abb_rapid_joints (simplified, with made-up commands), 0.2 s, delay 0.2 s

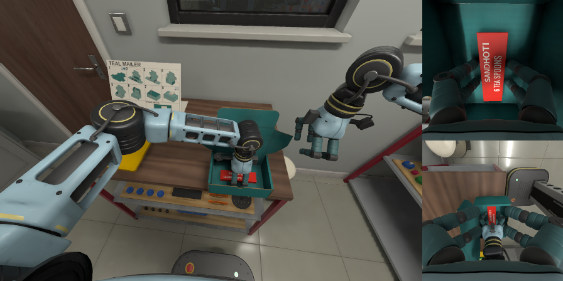R joints 111 62 -97 114 -71 93 52, 419 -225 953, -3 10 -99, -100 1 3, 34, tips 19 -25 109, 19 25 110, -19 25 109, -19 -25 110. L joints 88 3 -103 84 -91 76 82, 419 -65 769, 0 0 -100, 100 0 0, 47, tips 19 31 131, 19 -32 131, -19 -31 131, -19 31 131. Torso joints 592. Base. Head 6 49. Camera 131 6 1289, 66 7 -75, 10 -99 0
T_ROB_R: MoveAbsJ [111.2,62.3,-97.3,113.7,-71.4,92.9,52.5], v10, fine, tool0;
T_ROB_R: g_MoveTo 33.6;
T_ROB_R: Set_thumb [18.6,-24.8,109.4];
T_ROB_R: Set_index [18.6,25.0,109.8];
T_ROB_R: Set_middle [-18.6,24.5,109.3];
T_ROB_R: Set_ring [-18.6,-24.6,109.5];
T_ROB_L: MoveAbsJ [87.8,3.2,-103.4,84.4,-91.3,76.2,81.8], v10, fine, tool0;
T_ROB_L: g_MoveTo 46.8;
T_ROB_L: Set_thumb [18.6,31.4,130.7];
T_ROB_L: Set_index [18.6,-31.6,131.1];
T_ROB_L: Set_middle [-18.6,-31.3,130.8];
T_ROB_L: Set_ring [-18.6,31.3,130.8];
Set_torso [591.6];
Set_base [0.0,0.0,0.0];
Set_head [5.8,48.6];

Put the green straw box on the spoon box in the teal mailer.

T_ROB_R: g_MoveTo 33.5;
T_ROB_R: Set_thumb [18.6,-24.9,110.1];
T_ROB_R: Set_index [18.6,24.9,109.9];
T_ROB_R: Set_middle [-18.6,25.2,109.5];
T_ROB_R: Set_ring [-18.6,-24.9,109.6];
T_ROB_L: MoveAbsJ [90.9,4.1,-100.7,86.2,-88.8,79.3,82.0], v100, fine, tool0;
T_ROB_L: g_MoveTo 47.2;
T_ROB_L: Set_thumb [18.6,31.6,130.8];
T_ROB_L: Set_index [18.6,-32.2,131.1];
T_ROB_L: Set_middle [-18.6,-31.6,130.9];
T_ROB_L: Set_ring [-18.6,32.2,130.8];
Set_base [-0.1,-0.2,0.0];
